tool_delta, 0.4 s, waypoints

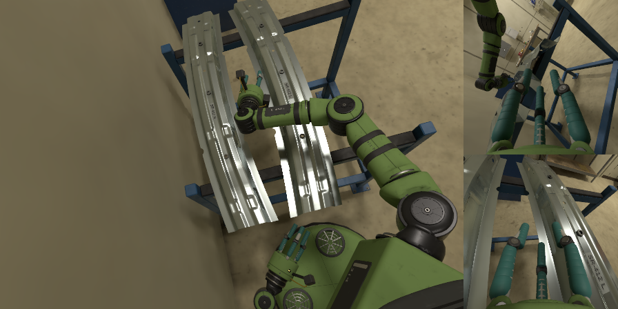R -57 882 575, 9 42 90, 67 -70 25, 45. L 70 931 50, 52 0 86, 74 50 -45, 36. Camera 1731, -15 94 31, 99 16 0

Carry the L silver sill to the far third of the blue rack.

R457453532498497488500 L466495525504504494500
